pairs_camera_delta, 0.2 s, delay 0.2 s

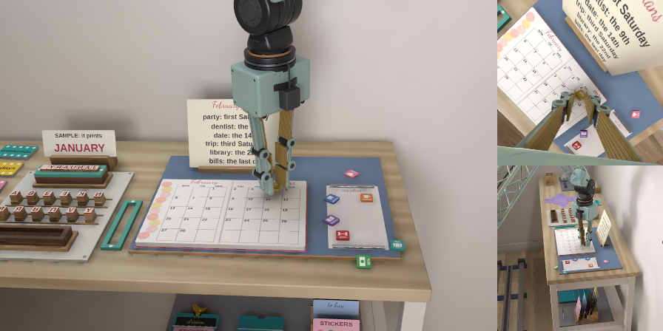R 51 24 1046, 6 85 52, 79 -35 49, 27. Base. Camera 622, -5 -85 -52

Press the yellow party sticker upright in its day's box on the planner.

position x=+1 y=+3 z=+1 rotation rx=+0.3 ry=+0.1 rz=+0.5 grip=-6 | base forward=+0 left=+0 turn_left=+0.0
